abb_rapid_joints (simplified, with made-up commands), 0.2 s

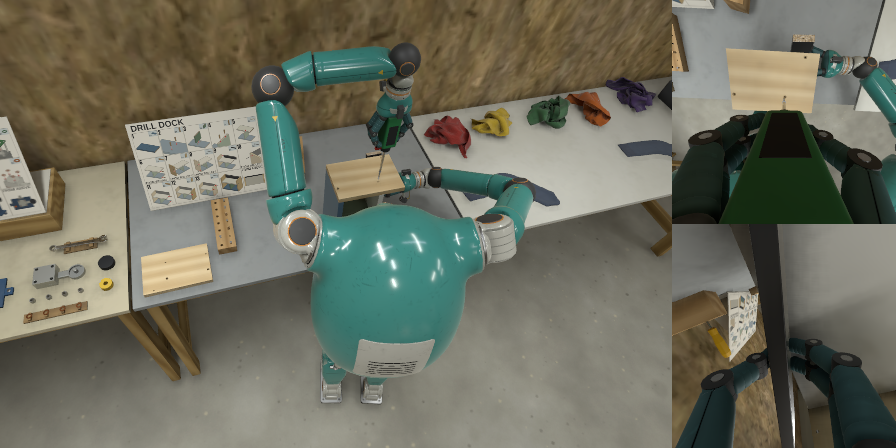R joints 61 51 -81 85 3 56 -16, 399 -10 136, -21 98 1, -93 -21 30, 9, tips 0 -15 145, 12 11 145, -12 11 145. L joints 135 46 -75 98 -47 97 11, 296 3 450, 0 0 -100, 26 -97 0, 35, tips 0 27 145, 12 -26 146, -12 -25 146. Torso joints 485. Base. Camera -552 215 1235, 58 -7 -81, -3 -100 7
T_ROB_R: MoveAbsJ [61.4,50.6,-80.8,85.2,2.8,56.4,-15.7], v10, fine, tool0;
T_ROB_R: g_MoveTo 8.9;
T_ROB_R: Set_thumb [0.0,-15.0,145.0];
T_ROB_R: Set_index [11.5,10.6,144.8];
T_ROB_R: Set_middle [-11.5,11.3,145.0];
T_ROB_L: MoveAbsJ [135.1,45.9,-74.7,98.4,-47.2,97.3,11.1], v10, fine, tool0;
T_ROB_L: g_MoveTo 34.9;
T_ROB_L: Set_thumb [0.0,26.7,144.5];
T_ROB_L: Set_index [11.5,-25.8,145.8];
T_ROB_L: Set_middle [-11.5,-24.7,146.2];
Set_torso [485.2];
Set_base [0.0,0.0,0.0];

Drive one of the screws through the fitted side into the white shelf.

T_ROB_R: g_MoveTo 0.0;
T_ROB_R: Set_thumb [0.0,24.8,117.2];
T_ROB_R: Set_index [11.5,-23.5,122.7];
T_ROB_R: Set_middle [-11.5,-19.4,126.4];
T_ROB_L: MoveAbsJ [134.8,45.4,-75.0,98.9,-47.9,96.7,11.4], v40, fine, tool0;
T_ROB_L: g_MoveTo 20.3;
T_ROB_L: Set_thumb [0.0,-16.9,119.1];
T_ROB_L: Set_index [11.5,9.1,130.1];
T_ROB_L: Set_middle [-11.5,10.4,129.8];
Set_base [-0.1,0.0,0.0];
